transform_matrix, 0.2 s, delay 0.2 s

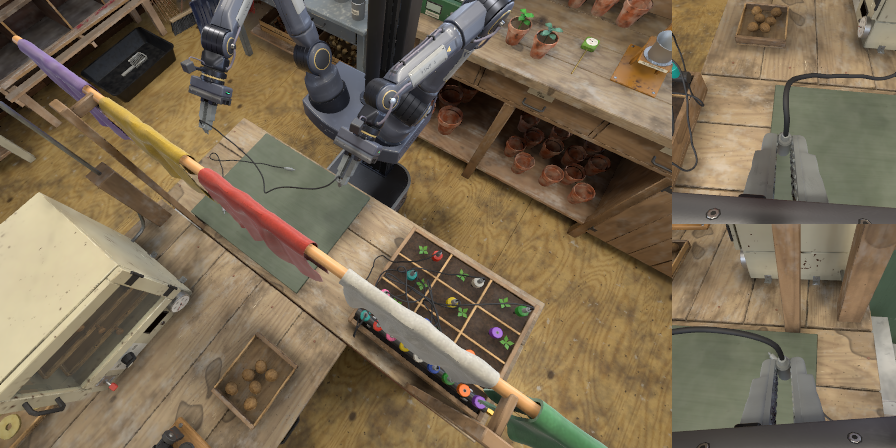R 536 -220 293, 75 13 -65, 17 -99 -1, 11. L 456 216 294, 77 0 -64, 0 -100 0, 11. Base. Camera 785 485 1018, -28 -26 -92, -59 81 -5
right matrix: 0.641 0.167 0.749 0.536 0.104 -0.986 0.131 -0.220 0.761 -0.006 -0.649 0.293; gripper: 0.011
left matrix: 0.643 -0.003 0.766 0.456 -0.006 -1.000 0.000 0.216 0.766 -0.005 -0.643 0.294; gripper: 0.011
base: 0.000 0.000 0.000

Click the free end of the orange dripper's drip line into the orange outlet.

right matrix: 0.641 0.167 0.749 0.536 0.106 -0.986 0.129 -0.219 0.760 -0.004 -0.649 0.294; gripper: 0.000
left matrix: 0.643 -0.004 0.766 0.456 -0.004 -1.000 -0.001 0.218 0.766 -0.002 -0.643 0.294; gripper: 0.000
base: 0.000 0.057 0.002
